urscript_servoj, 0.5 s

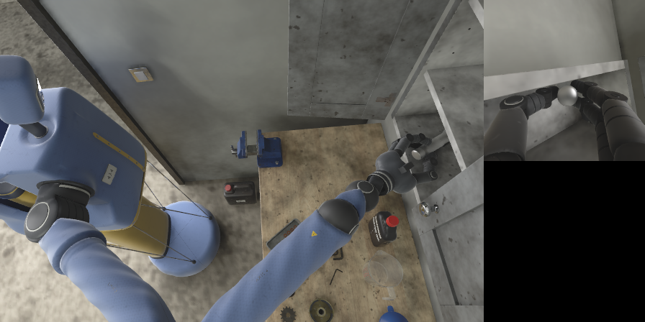R joints 103 39 -97 83 -19 -7 27, 1139 -104 591, 80 53 -26, -48 84 25, 17, tips 0 -20 175, 15 20 177, -15 18 177. Torso joints 866. Camera 728 -470 1341, -11 45 -89, 99 -2 -13
servoj([1.7973, 0.6874, -1.6928, 1.4532, -0.3344, -0.1136, 0.4698])
rq_move(227)
set_thumb([0.000, -0.020, 0.175])
set_index([0.015, 0.020, 0.177])
set_middle([-0.015, 0.018, 0.177])
set_torso([0.866])

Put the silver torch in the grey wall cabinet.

servoj([1.8060, 0.6921, -1.6921, 1.4603, -0.3565, -0.1103, 0.4785])
rq_move(205)
set_thumb([0.000, -0.028, 0.176])
set_index([0.015, 0.028, 0.177])
set_middle([-0.015, 0.027, 0.177])
